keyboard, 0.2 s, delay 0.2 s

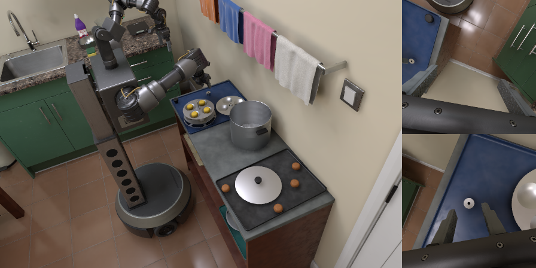R -101 1088 1567, 23 91 35, 84 0 -55, 46. L -337 877 1741, 0 100 0, -53 0 85, 110. Base. Camera 1184, -9 69 72, 99 12 0

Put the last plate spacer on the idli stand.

R> d1 f3 w2
